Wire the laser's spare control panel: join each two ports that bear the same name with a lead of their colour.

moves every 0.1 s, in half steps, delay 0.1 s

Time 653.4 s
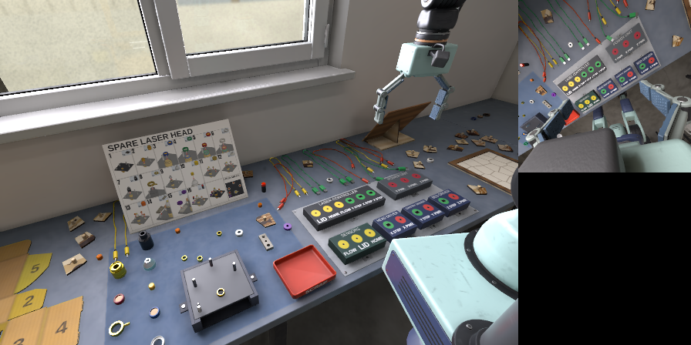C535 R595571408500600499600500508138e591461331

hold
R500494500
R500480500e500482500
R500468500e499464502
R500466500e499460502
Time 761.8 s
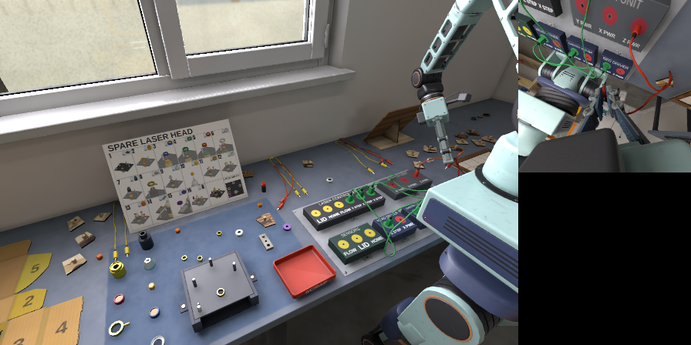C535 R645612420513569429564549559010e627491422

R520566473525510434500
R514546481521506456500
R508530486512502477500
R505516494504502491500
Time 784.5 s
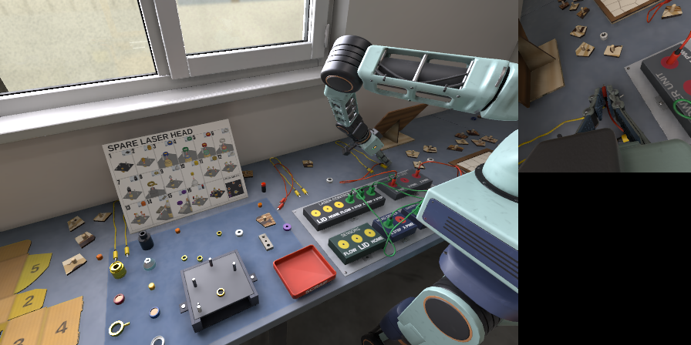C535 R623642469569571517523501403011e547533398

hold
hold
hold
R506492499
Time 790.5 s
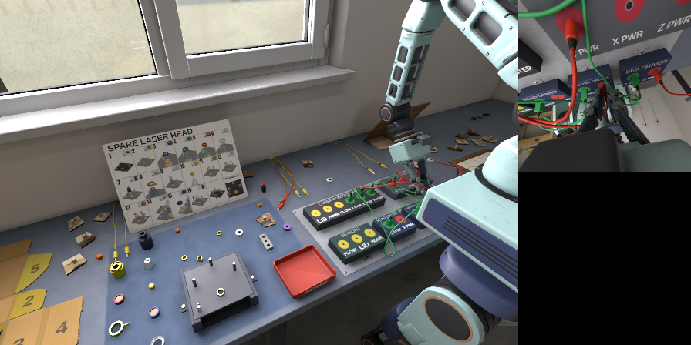C535 R624630401527575439591500541010e599494420

R498500499
R500504500
R500508500
R500510500
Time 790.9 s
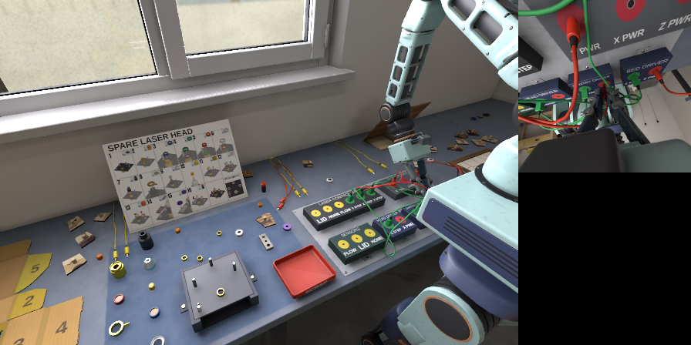C535 R624630401527574439591500541010e599494420

hold
hold
R500504500
R500498500
R503496500
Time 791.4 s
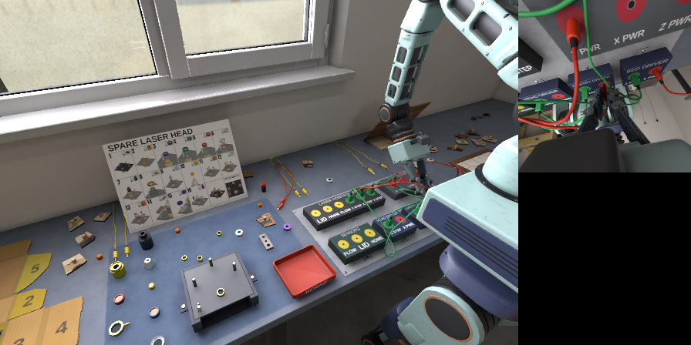C535 R624630401528574439591500541010e599494421

R506498502
hold
R502504501
R500508500
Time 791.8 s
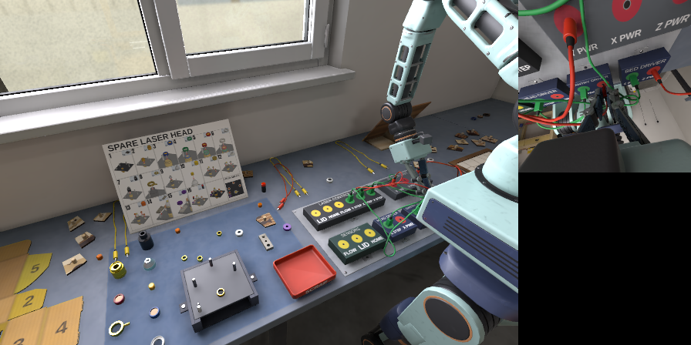C535 R624630401527574439591500541010e600494420

R500510500
hold
hold
R500504500
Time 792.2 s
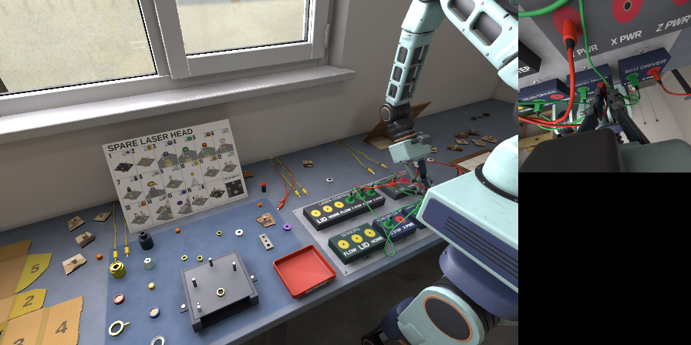C535 R624630401528574438591500541010e599495421

R500498500
R500496497
R499496494
R498500496
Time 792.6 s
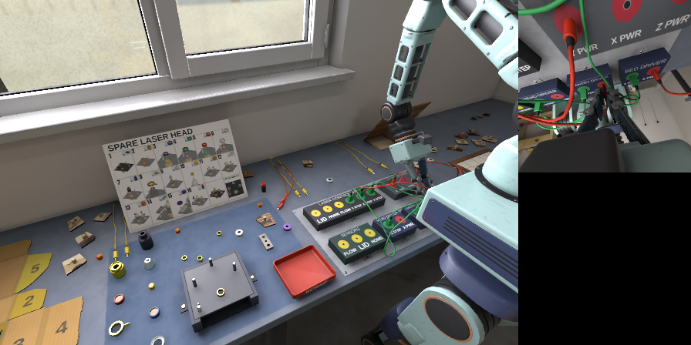C535 R624630401527575439591500541010e600494420

R498506499
R500508500
R500510500
hold
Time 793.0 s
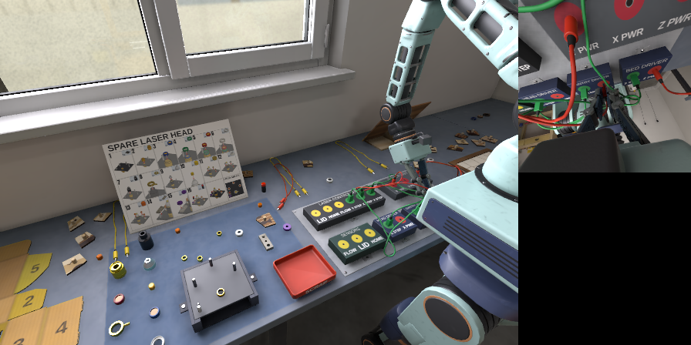C535 R624630400528574439591500541010e599494420

hold
R501504498
R500500500
R498498503
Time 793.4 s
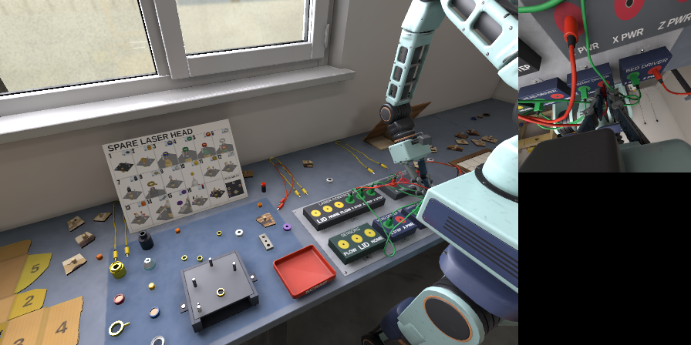C535 R624630400527574439591500541010e599494420

R498498506
R498502506
R499504502
R500506500
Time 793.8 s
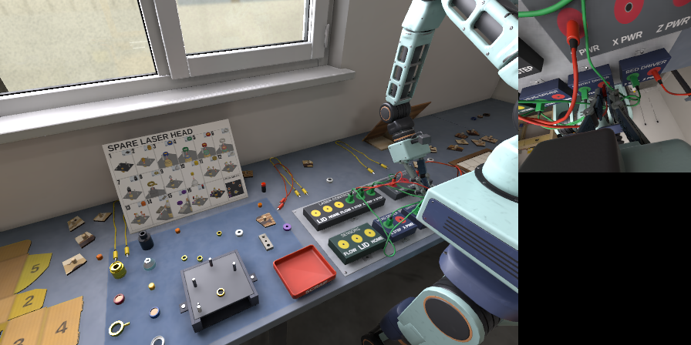C535 R624630401527574439591500541010e599494420

R500510500
hold
hold
hold
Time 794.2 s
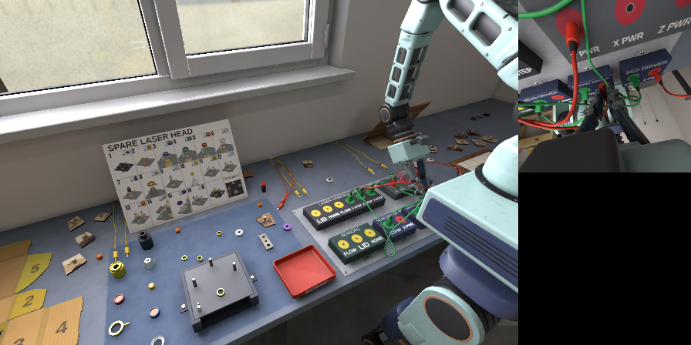C535 R624631401528574438591500541010e599495421

R499500502
R500494500
R497494498
R495494496
R495498496
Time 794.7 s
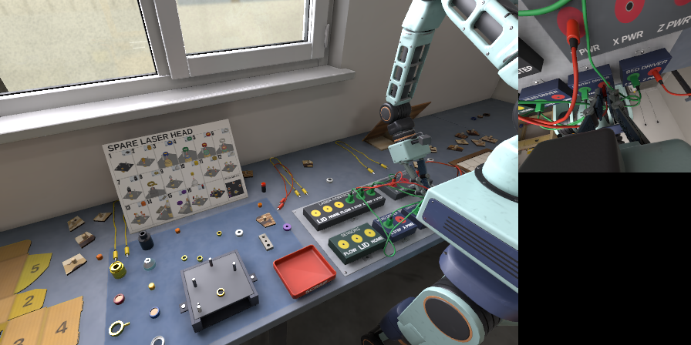C535 R624630401527575439591500541010e599494420

R498504499
R500508500
R500510500
hold
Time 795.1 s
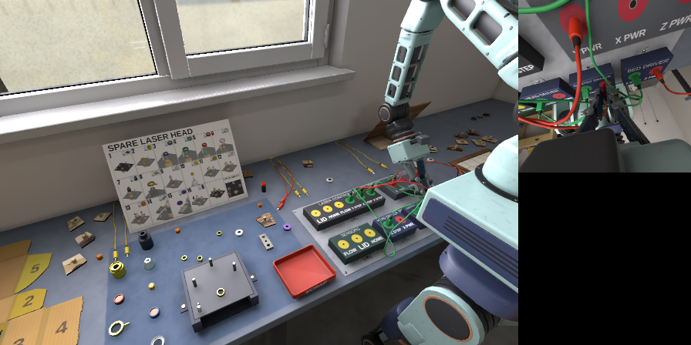C535 R623630401528574439591500541010e599494420

hold
R501504498
R501500498
R502498497
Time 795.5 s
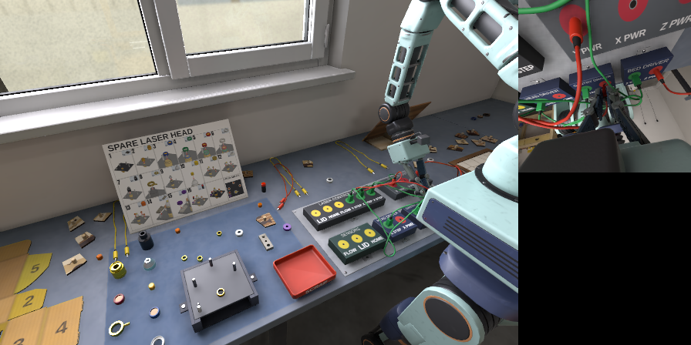C535 R623630400528574439591500541010e599494420

R504498498
R504502498
R503506500
R500508500
